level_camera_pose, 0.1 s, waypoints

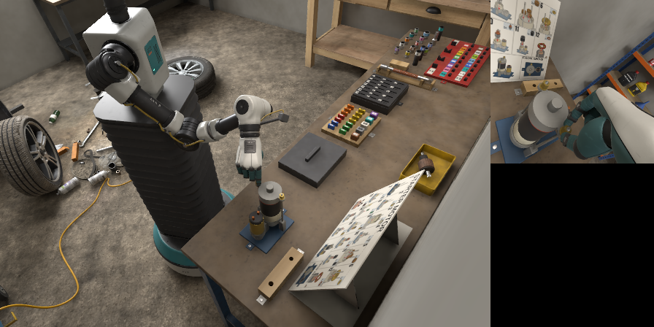R -38 770 640, -1 99 -12, -5 -12 -99, 1, tips 17 34 124, 21 56 126, 7 45 63, -10 43 56, -22 42 51. Base. Camera 970, -7 73 68, 100 10 0
R490692410499599488495488401001t500500500i500500500m500500500r500500500l500500500 B500500500

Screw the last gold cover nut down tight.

R491692410499599488496488401000t498499500i497501500l501499501 B499500500
